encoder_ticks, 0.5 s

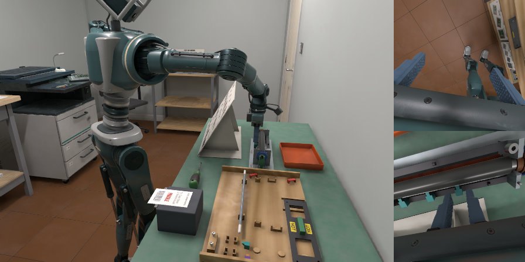R joints 95 69 -121 92 -89 64 74, 434 -424 84, 0 1 -100, -78 -63 0, 24. L joints -31 114 32 121 107 -79 41, 367 327 270, 0 0 -100, 0 -100 0, 110. Torso joints 510. Base. Camera -447 -1125 532, 58 73 -35, 78 -62 -1
3128,2829,672,3098,1039,2771,2888,24,1700,3340,2407,3423,3264,1153,2520,110,510,0,0,2048

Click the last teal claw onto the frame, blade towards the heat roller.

3171,2972,688,3154,1013,2833,3054,27,1700,3340,2407,3422,3264,1153,2520,110,509,0,0,2048
